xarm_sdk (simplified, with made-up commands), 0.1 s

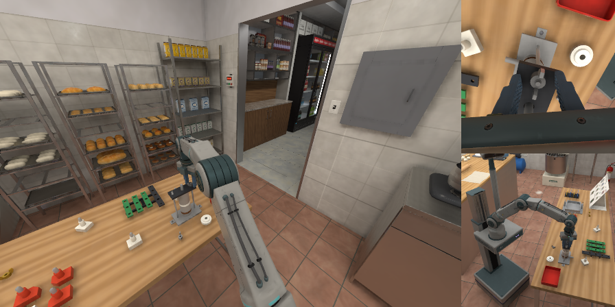R 677 150 192, -1 0 -100, -70 -71 0, 42. Base. Camera 12 125 697, 85 -24 -47, -27 -96 0
arm.set_servo_cartesian([677.4, 150.1, 191.7, 180.0, 0.4, -44.5])
arm.set_gripper_position(322)
base.move(0.0, 0.0, 0.0)

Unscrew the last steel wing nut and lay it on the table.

arm.set_servo_cartesian([677.3, 150.1, 192.5, 180.0, 0.4, -44.5])
arm.set_gripper_position(229)
